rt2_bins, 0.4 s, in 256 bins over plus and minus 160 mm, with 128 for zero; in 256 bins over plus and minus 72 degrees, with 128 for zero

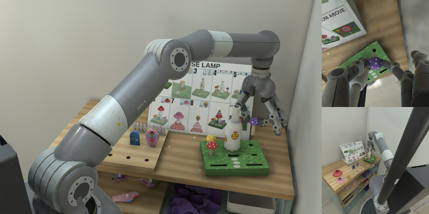R 794 -10 150, 0 -4 -100, 22 -98 4, 32, tips 0 -29 176, 30 97 176, 0 26 178, -30 95 176. Camera -173 -591 828, 57 65 -50, 75 -66 0

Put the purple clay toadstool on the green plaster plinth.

0 129 127 100 128 128 128 226 128 128 128 128 128 128 128 128 128 128 128 128
